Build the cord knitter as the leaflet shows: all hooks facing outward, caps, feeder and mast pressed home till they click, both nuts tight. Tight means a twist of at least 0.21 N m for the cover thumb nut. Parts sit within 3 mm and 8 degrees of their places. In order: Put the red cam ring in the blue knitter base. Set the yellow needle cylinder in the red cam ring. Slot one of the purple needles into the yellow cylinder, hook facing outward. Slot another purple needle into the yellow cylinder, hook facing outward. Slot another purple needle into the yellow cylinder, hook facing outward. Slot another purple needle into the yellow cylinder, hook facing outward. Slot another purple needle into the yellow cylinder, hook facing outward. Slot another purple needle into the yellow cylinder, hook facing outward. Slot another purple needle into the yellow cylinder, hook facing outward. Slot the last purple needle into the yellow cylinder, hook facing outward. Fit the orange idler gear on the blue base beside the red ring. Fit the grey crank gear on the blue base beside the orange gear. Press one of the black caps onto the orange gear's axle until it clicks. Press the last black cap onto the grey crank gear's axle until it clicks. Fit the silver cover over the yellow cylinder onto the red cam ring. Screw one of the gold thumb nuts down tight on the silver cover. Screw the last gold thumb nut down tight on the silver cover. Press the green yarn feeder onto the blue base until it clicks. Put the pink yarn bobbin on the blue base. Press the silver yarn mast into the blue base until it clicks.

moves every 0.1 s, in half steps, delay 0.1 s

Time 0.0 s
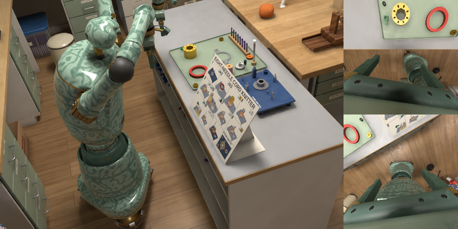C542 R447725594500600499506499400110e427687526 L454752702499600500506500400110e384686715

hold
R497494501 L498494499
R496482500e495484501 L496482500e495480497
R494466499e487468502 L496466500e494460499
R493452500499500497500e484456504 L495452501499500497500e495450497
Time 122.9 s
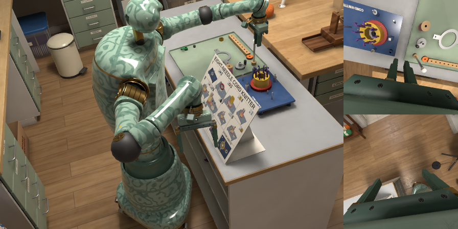C542 R491737466505591458401500488110e437698440 L574757648500600501471499596017e512724678

hold
hold
L510492522500490500500
L524488546500478500500
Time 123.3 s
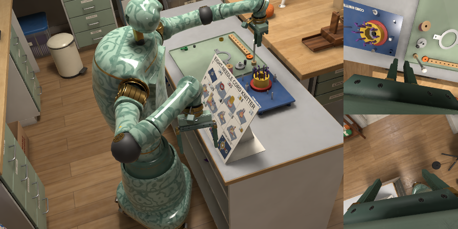C542 R491737466505591458401500488110e436698440 L575756650500600501468499595017e513724678

L533498575500458500500
L536512597500438500500
L527528606501426498500
L514540599501422498500
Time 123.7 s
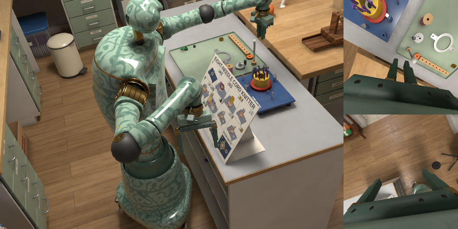C542 R491737466505591458401500488110e436698440 L582759669499600500431499573017e513722678

L497552589501418498500
L484562576501418498531
L470574564501418498500
L460584549503422499500
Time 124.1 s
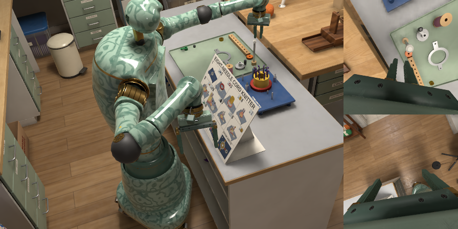C542 R491737466505591458401500488110e436698440 L579773686499600500402499518048e507727685

L458594533502428501500
L464596518500438500500
L476580509500458500500
L489552503500478500500
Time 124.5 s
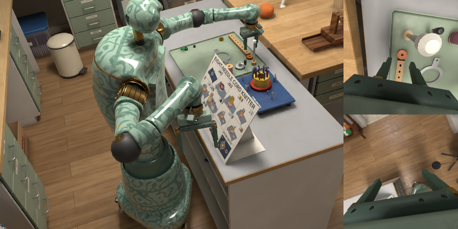C542 R491737467505591458401500488110e436698440 L571793691499600501404499473048e500735691

L496526500498490499500
hold
L500498500500500500500
L500498500
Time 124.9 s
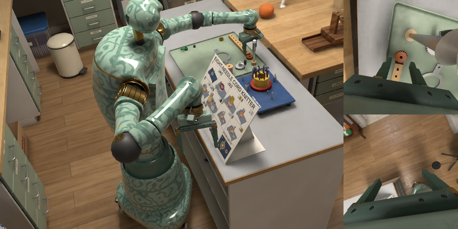C542 R491736466505591458401500488110e436698440 L571796691499600500405499468048e499736691

hold
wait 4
L499498497
hold
hold
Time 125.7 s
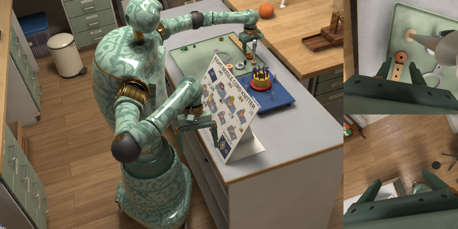C542 R491737466505591458401500488110e436698440 L571796691499600501405499468048e499736691

hold
L500520496
L501538491
L501538494501500498500
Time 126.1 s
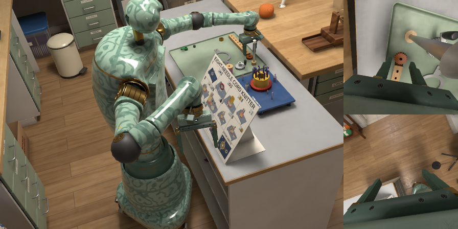C542 R491737466505591458401500488110e436698440 L571801690499600501405499468048e500738689

L501530498
L500516500
hold
hold
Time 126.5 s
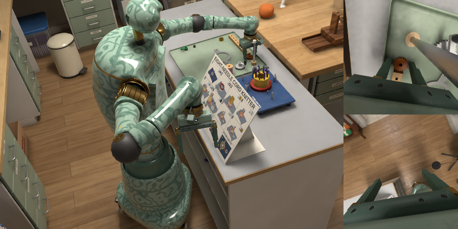C542 R491737466505591458401500488110e436698440 L571805689500600501405500468048e500739688

L498498499500500500483
hold
hold
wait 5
L499470502500500500492
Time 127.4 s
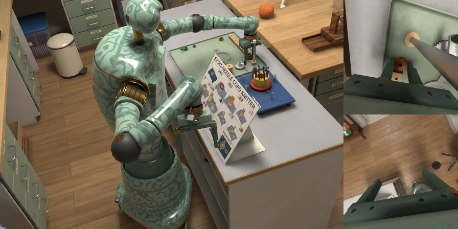C542 R491737466505591458401500488110e436698440 L571805689500600501405500468034e500739689

L499438502
L497416501
L499404497
L499392495
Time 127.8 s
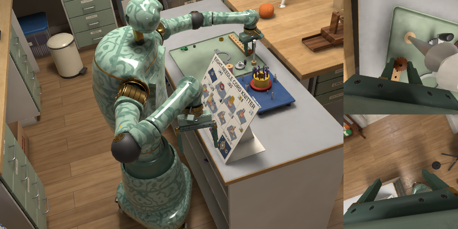C542 R491737466505591458401500488110e437698440 L571790689500600501405501468034e499733692

L499384486
L501384470499500502500
L504386454
L504394433
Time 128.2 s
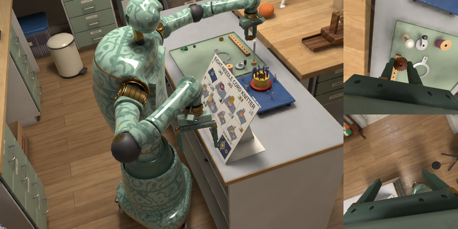C542 R491737467505590458401500488110e437698440 L572765685500600501405500468034e502723692

L505408415
L508428398499498502500
L509444385
L510464379
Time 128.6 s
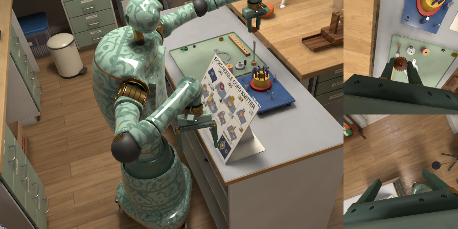C542 R491737466505590458401500488110e437698440 L573747665500600501406500467034e509714684

L511482374500498500500
L510500376
L509512373
L509524378
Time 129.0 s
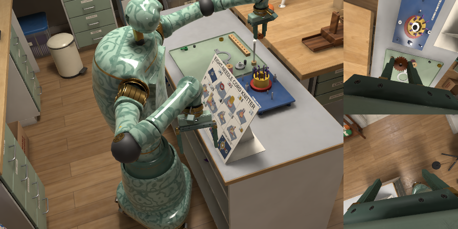C542 R491737466505590458401500488110e437698440 L575745637500600502406500466034e517711671

L509536380
L511552386498498499500
L508566394
L507580412
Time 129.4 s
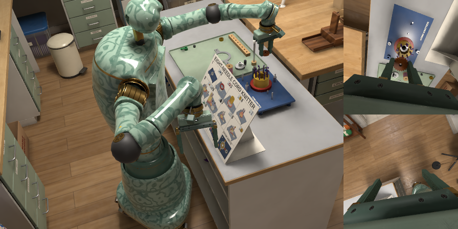C542 R491737466505590458401500488110e437698440 L578754611499600501406500465034e524716654

L505592431
L503598460
L502594485
L501582498
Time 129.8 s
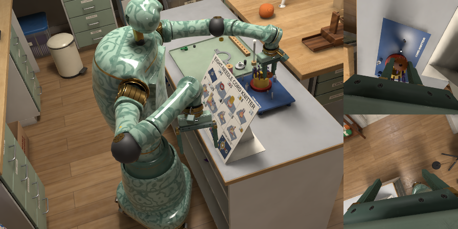C542 R491737466505591458401500488110e437698440 L578774598499600501406500465034e524727645

L501568503
L501550503
L499534502
L499516502
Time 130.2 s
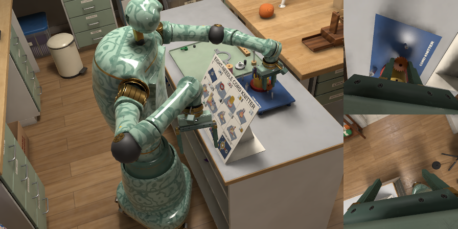C542 R491737466505591458401500488110e436698440 L579788598500600501406500465034e523734644

L499504502
hold
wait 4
L498504499
L498510499503498499500
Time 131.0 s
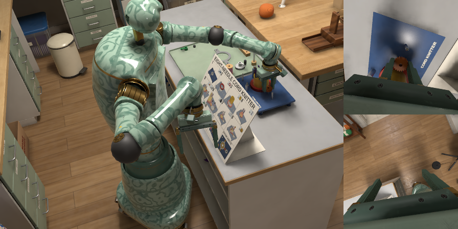C542 R491737466505591458401500488110e436698440 L579789598500600501406500465034e523735644

L497512501
L499508502
L499504502
hold
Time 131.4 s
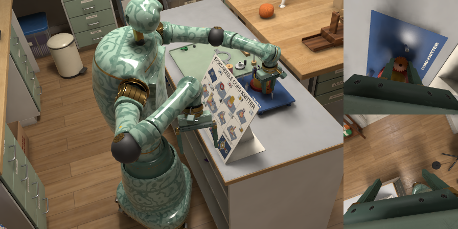C542 R491737466505591458401500488110e436698440 L578792598500600502406501465034e523736644

hold
hold
L500510500
L500520500
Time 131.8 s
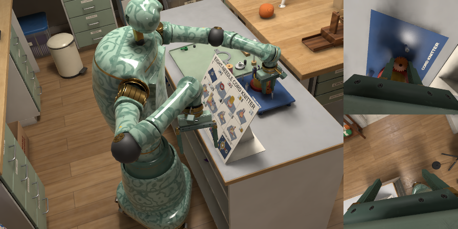C542 R491737466505591458401500488110e436698440 L578793598500600502406501465034e523736644

L499518502
L499512502
hold
hold
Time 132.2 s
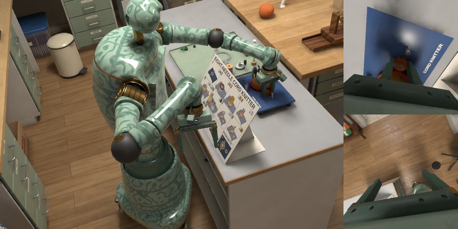C542 R491737466505591458401500488110e436698440 L578796598500600502406501465034e522737643

hold
L500500500500500500510
L500500500500500500509
hold
hold
